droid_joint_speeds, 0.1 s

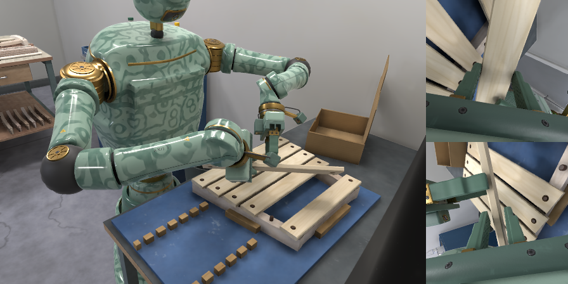R joints 87 37 -72 96 -87 78 -2, 505 -36 182, -14 74 -65, 46 -54 -71, 24. L joints 94 37 -83 118 -138 67 -71, 529 16 176, 46 -54 -71, 46 -53 71, 49. Torso joints 253. Base. Camera 867 -571 605, -59 64 -49, 72 69 2

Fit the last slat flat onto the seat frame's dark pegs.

[0.04, 0.08, 0.03, 0.00, 0.05, 0.09, -0.08, 0.78, 0.00, -0.01, 0.00, 0.00, 0.00, 0.00, 0.00, 0.66, 0.000, 0.000, 0.000, 0.00]
